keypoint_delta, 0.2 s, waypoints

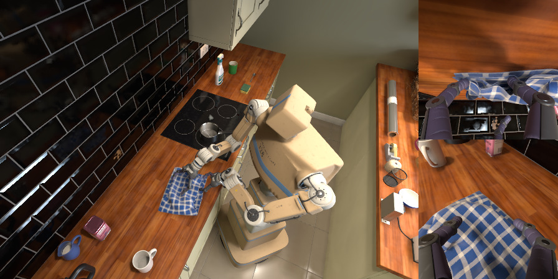R -144 1168 635, -64 64 -43, -56 0 83, 90, tips 0 -54 146, 0 53 146. L -6 1239 690, -66 72 20, -26 2 -96, 66, tips 0 42 146, 0 -41 147. Camera 2165, 2 77 64, 100 -3 0

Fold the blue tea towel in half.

R500500500503500496497500503t500500500i500500500 L500501499497500493502500509t500505500i500497500
